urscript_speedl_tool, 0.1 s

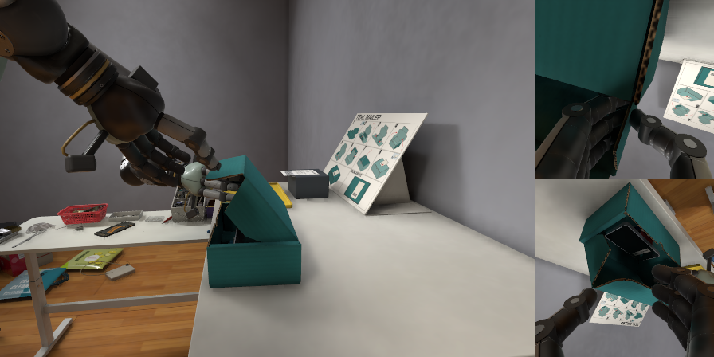R -112 71 420, 53 69 50, -79 19 58, 59, tips 0 -40 145, 23 38 147, 0 37 147, -23 38 147. L -51 161 631, 96 14 -25, 23 13 96, 0, tips 0 12 143, 23 0 146, 0 -2 145, -23 -4 146. Base. Camera 269, 0 22 98, 100 1 0

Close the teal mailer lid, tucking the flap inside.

speedl(in_tool([-0.110, 0.009, 0.049, -0.54, 0.82, -0.60]), a=5) # right
rq_move(134) # right
set_thumb([0.000, 0.000, 0.000]) # right
set_index([0.000, 0.000, 0.000]) # right
set_middle([0.000, 0.000, 0.000]) # right
set_ring([0.000, 0.000, 0.000]) # right
speedl(in_tool([0.000, 0.000, 0.000, 0.00, 0.00, 0.00]), a=5) # left
rq_move(255) # left
set_thumb([0.000, 0.000, 0.000]) # left
set_index([0.000, 0.000, 0.000]) # left
set_middle([0.000, 0.000, 0.000]) # left
set_ring([0.000, 0.000, 0.000]) # left
set_base([0.000, 0.000, 0.00])
